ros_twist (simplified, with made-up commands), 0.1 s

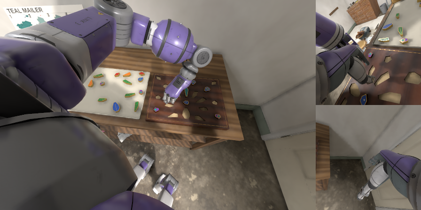R 402 -360 341, 0 0 -100, 99 -17 0, 96, tips 15 -12 123, 21 106 124, 4 106 125, -13 107 122. L 395 156 72, 1 0 -100, 99 -17 1, 26, tips 15 -19 125, 15 -75 126, 6 -44 71, -10 -40 65. Base. Head 37 62. Camera 137 39 518, 38 29 -88, 61 -79 0

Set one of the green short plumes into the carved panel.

right_twist: {linear: {x: 0.000, y: 0.000, z: 0.000}, angular: {x: 0.00, y: 0.00, z: 0.00}}
right_gripper: {position: 0.096}
right_thumb: {thumb_x: 0.000, thumb_y: 0.000, thumb_z: 0.000}
right_index: {index_x: 0.000, index_y: 0.000, index_z: 0.000}
right_middle: {middle_x: 0.000, middle_y: 0.000, middle_z: 0.000}
right_ring: {ring_x: 0.000, ring_y: 0.000, ring_z: 0.000}
left_twist: {linear: {x: -0.138, y: 0.209, z: 0.000}, angular: {x: -0.02, y: 0.01, z: 0.54}}
left_gripper: {position: 0.026}
left_thumb: {thumb_x: 0.000, thumb_y: 0.000, thumb_z: 0.000}
left_index: {index_x: 0.000, index_y: 0.000, index_z: 0.000}
left_middle: {middle_x: 0.000, middle_y: 0.000, middle_z: 0.000}
left_ring: {ring_x: 0.000, ring_y: 0.000, ring_z: 0.000}
cmd_vel: {linear: {x: 0.000, y: 0.000}, angular: {z: 0.00}}
head: {pan: 0.00, tilt: 0.00}
